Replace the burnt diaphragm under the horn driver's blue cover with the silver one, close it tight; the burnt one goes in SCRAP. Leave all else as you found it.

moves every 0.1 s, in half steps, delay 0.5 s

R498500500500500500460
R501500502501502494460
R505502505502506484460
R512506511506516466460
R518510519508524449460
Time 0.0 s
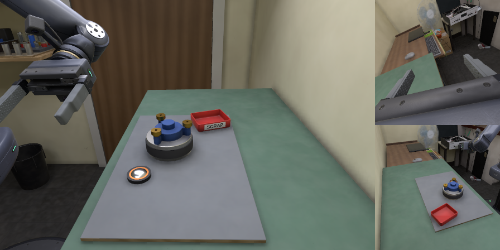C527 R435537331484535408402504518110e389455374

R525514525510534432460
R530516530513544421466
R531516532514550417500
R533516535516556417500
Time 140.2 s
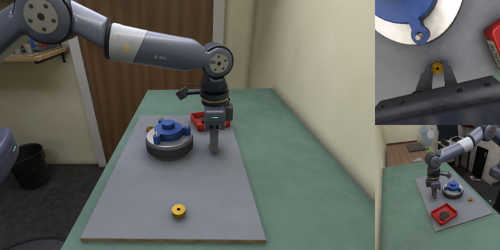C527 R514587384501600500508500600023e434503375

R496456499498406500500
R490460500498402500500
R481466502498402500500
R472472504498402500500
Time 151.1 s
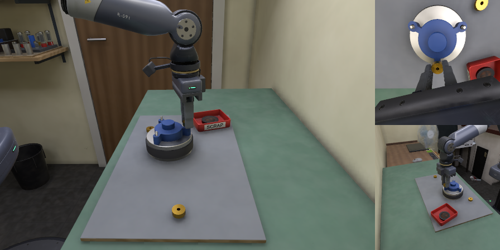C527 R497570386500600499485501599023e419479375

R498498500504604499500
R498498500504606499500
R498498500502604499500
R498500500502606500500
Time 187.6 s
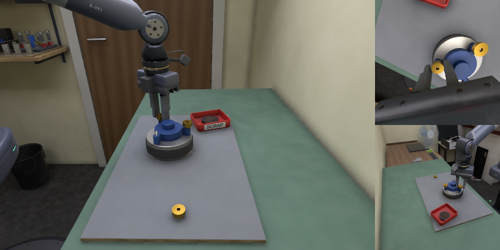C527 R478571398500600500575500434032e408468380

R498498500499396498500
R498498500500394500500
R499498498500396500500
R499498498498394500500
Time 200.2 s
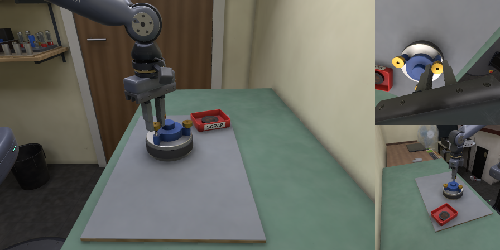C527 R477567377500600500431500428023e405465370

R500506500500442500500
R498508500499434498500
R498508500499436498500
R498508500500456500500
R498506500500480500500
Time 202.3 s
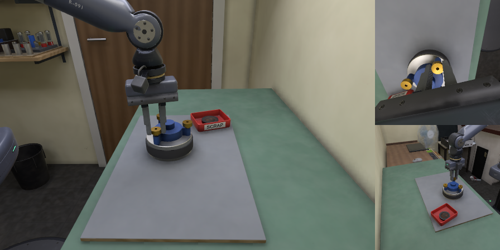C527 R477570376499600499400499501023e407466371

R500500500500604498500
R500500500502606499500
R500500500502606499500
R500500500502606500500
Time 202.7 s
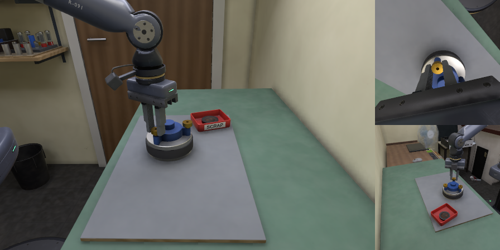C527 R477570376499600500424500565023e407466370

R500500498502606500500
R500500498502604499500
R500500498502606499500
R500500498502606499500
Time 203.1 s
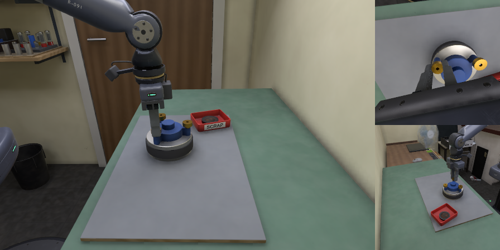C527 R477570376500600500494500600023e406466370

R500500498502606499500
R500500498502606499500
R499500498502606499500
R499500498502606499500
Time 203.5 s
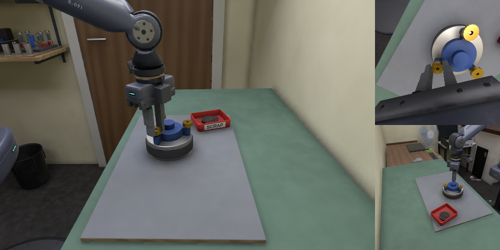C527 R477570376500600500568500574023e406466371

R499500498500606500500
R499500498500606500500
R499500498500602500500
R499500498502596500500
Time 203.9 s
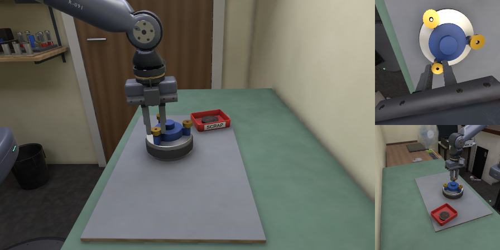C527 R477570377500600500600500503023e407466371

R499500498502580500500
R498500500500548500500
hold
hold
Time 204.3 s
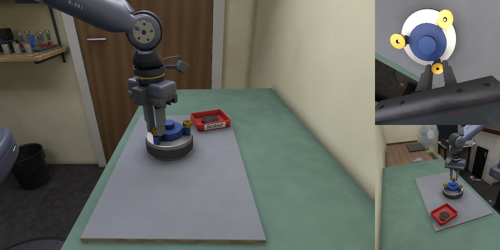C527 R477570376500600500571500430023e406466371

hold
R499500498500496500513
R499500498500488500500
R498500500500464500500
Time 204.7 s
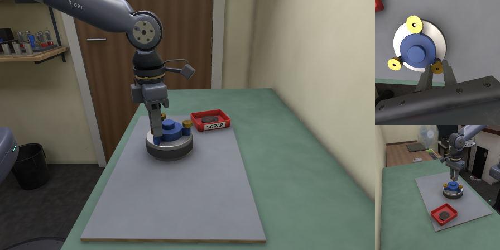C527 R477570376500600500531500405023e406466370

R498500500500436500500
R498500500498416500500
R499498498498402500500
R498498500500398500500
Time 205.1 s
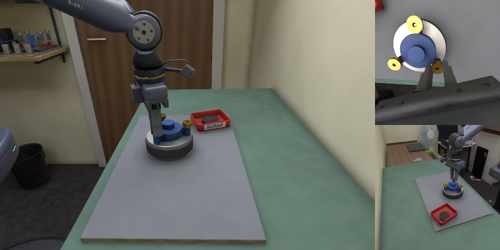C527 R477570376500600500533500406023e406466370

R498498500500398500500
R498498500498396500500
R498498500498394500500
R498498500500396500500
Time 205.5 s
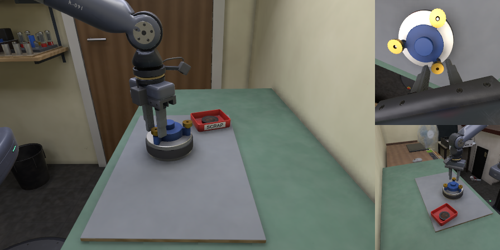C527 R477570376500600500576500435036e407466371

R500498498500398500500
R500498498500396500500
R498500500498396500500
R498500500498396500500
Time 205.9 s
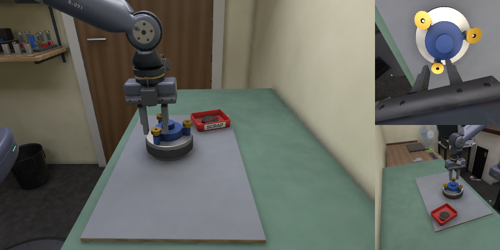C527 R477570376500600499600500508036e406466371

R498498500500396500500
R498498500500396500500
R498498500498396500500
R498498500498396500500
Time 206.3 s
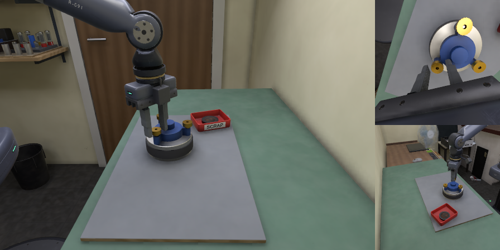C527 R477570376500600500565500576036e406466370

R498498500500398500500
R499498498500396500500
R499498498498396500500
R498498500498396500500
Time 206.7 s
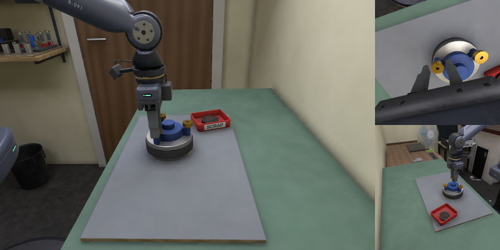C527 R477570376500600500491500600036e406466370

R500500500498394500500
R500500500500396500500
R498498500500398500500
R498498500498406500500
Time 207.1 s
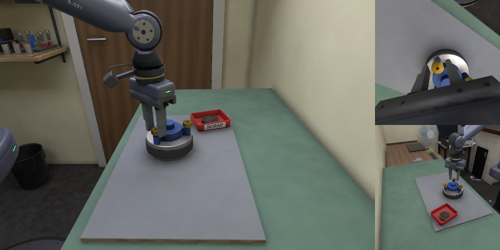C527 R477570376500600500418500557036e406466370

R498498500498422500476
R498498500500458500500
R499498498500496500500
R499500498500534500500
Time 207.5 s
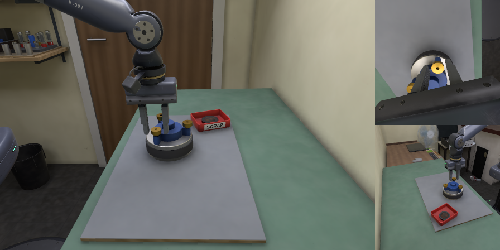C527 R477570376500600500400500491036e407466370

R498500500502564499500
R498500500502586499500
R498500500502598500500
R498500500502604500500
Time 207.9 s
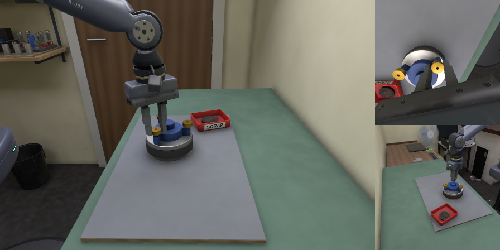C527 R477570376500600500413500450024e406466371

R498500500502606500500
R498500500502604500500
R498500500502606500500
R498500500502606500500
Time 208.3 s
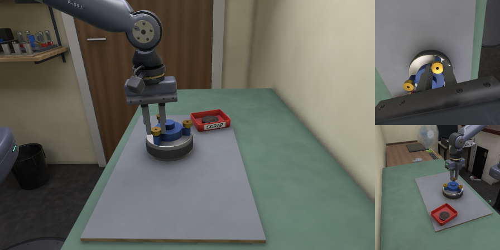C527 R477570376500600500400500498023e406466370

R498500500502604500500
R498500500502604500500
R498500500502604500500
R498500500502604500500
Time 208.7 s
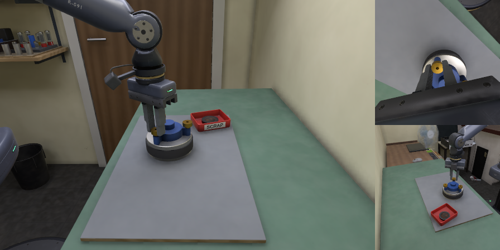C527 R477570376500600500429500570023e406466370

R498500500502606500500
R498500500504606499500
R498500500504604499500
R498500500502606499500
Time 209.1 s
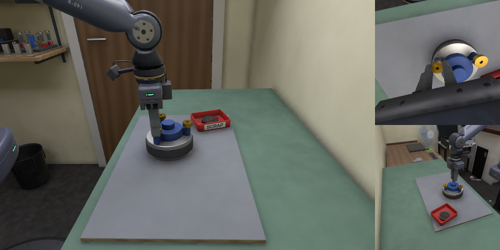C527 R477570376500600499510501599023e406466371

R498500500502604500500
R498500500502604499500
R498500500502604499500
R498500500502604499500
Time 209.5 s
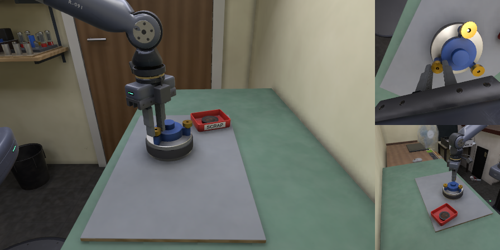C527 R477570376500600500579500562023e406466371

R498500500502604499500
R498500500502594500500
R498500500500580500500
R498500500500546500500
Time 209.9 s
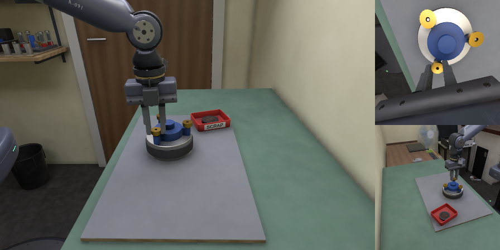C527 R477570376500600500600500497023e406466371

hold
hold
R498500500500500500500
hold
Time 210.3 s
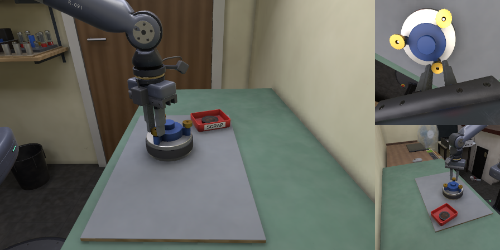C527 R477570376500600500572500431023e406466370

R498500500500500500513
R498500500500496500500
R498500500500488500500
R498500500500464500500
R498500500500436500500
R498500500500414500500
R500498498498402500500
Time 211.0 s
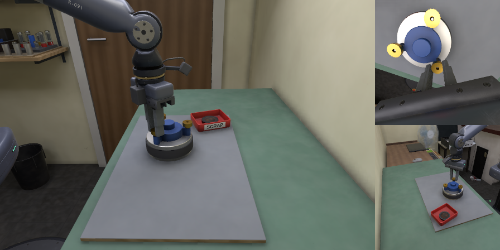C527 R477570376500600500562500422023e406466371

R500498498498396500500
R498498500500396500500
R498498500500398500500
R498498500500396500500
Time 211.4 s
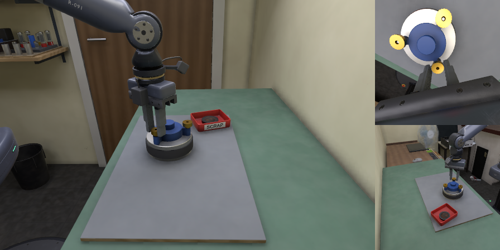C527 R477570376500600500581500441033e406466370

R498498500498394500500
R498498500498394500500
R498498500500396500500
R500498498500396500500
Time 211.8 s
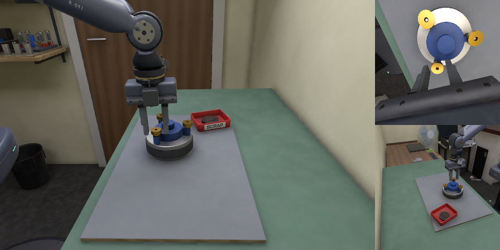C527 R477570376500600500599500514036e407466371

R500500498500394500500
R498500500498396500500
R498498500498396500500
R498498500500396500500
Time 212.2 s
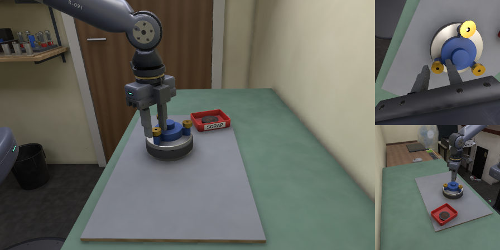C527 R477570376500600499559500581036e406466371

R498498500500394500500
R498498500498396500500
R498498500498394500500
R498500500500396500500
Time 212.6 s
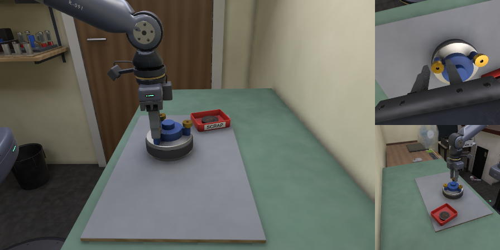C527 R477570376500600500483500599036e407466370

R498500500500396500500
R499498498498398500500
R498498500499406498500
R498498500500422500476
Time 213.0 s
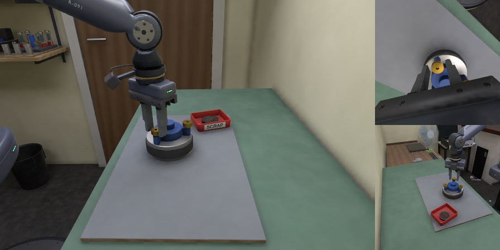C527 R477570376500600500418500557036e406466371

R498498500500456500500
R500500500500496500500
R498500500500534500500
R498500500500564500500
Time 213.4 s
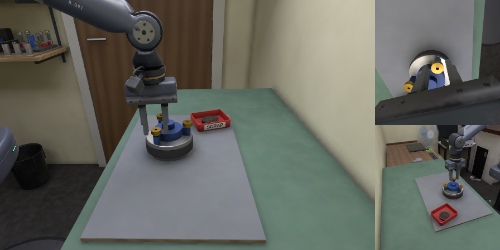C527 R477570376500600500404500474036e406466371

R498500500502586500500
R498500500502598500500
R498500500502604500500
R498500500502606500500
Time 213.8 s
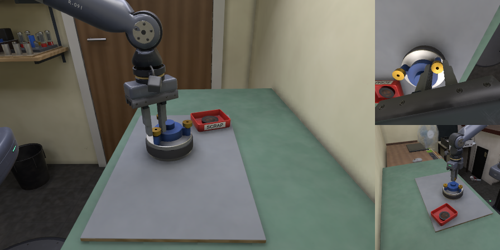C527 R477570376500600500413500450024e406466371

R498500500502606500500
R498500500502606500500
R498500500502604500500
R498500500502604500500
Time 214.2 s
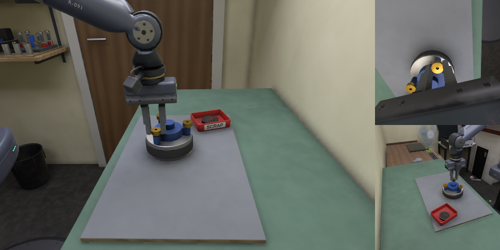C527 R477570376500600500400500508024e406466371

R498500500502606500500
R498500500502604499500
R498500500502606499500
R498500500504604499500
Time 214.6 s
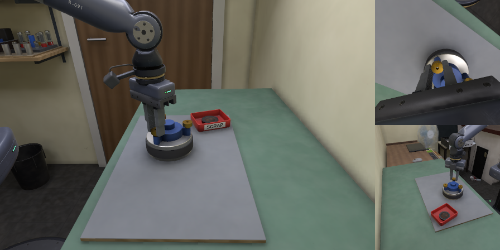C527 R477570376500600500436500577024e406466371

R498500500504606499500
R498500500502606500500
R498500500502606500500
R498500500502606499500
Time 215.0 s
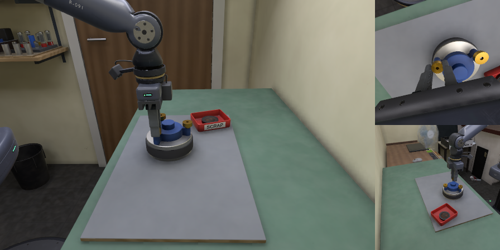C527 R477570376500600499511501599024e406466371

R498500500502606499500
R498500500502606499500
R498500500502604499500
R498500500502602499500
